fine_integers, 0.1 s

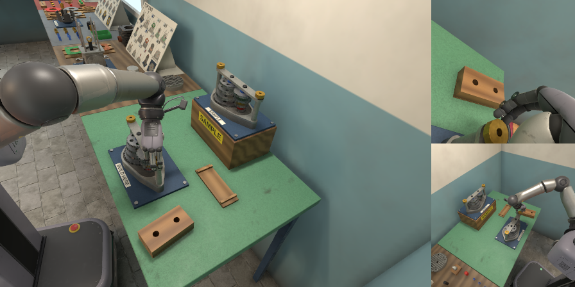R 462 -115 139, 0 0 -100, -20 -98 0, 36, tips 13 15 105, 20 63 105, 6 63 105, -8 34 55. Base. Camera 424 -594 636, 29 69 -67, 95 -30 10
46193,-11535,13915,-31245,3150,30,3591,1252,1487,10469,2029,6331,10550,557,6343,10497,-833,3369,5516,0,0,0

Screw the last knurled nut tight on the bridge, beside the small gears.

46120,-11484,13964,-30771,-6257,43,3588,1270,1497,10473,2028,6337,10548,559,6349,10493,-833,3354,5440,1,-7,-2
